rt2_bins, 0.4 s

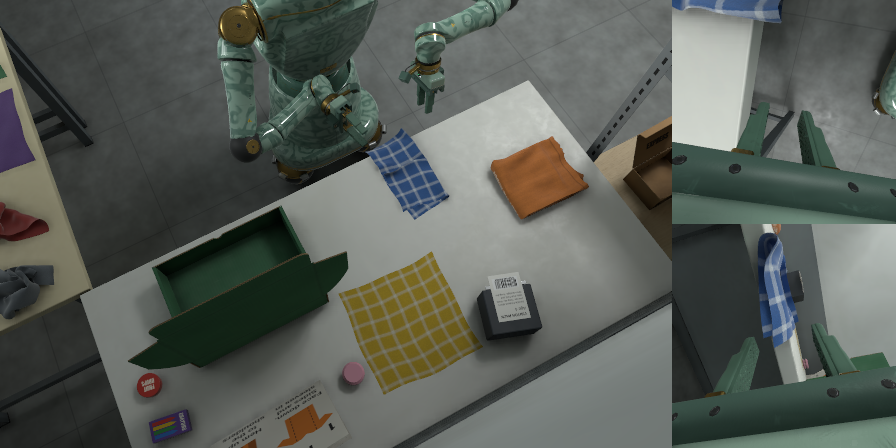R 481 -42 798, 98 21 0, 0 0 100, 59. L 487 157 823, 30 -14 -94, -95 0 -30, 33. Base. Camera 1223 -428 2210, -35 13 -93, 45 89 -5

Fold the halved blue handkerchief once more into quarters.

0 128 128 128 128 128 128 117 124 89 112 137 106 130 211 128 128 128
